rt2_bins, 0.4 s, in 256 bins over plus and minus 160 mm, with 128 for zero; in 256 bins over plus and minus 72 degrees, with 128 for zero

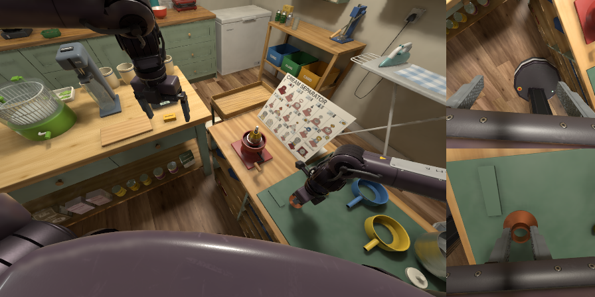R 351 -278 78, 0 0 -100, 57 -82 0, 28. L 460 220 374, 0 0 -100, 0 -100 0, 110. Base. Camera 126 7 691, 58 7 -81, 12 -99 0

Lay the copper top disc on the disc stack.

0 181 165 166 128 128 128 211 129 129 128 128 128 128 0 128 128 128
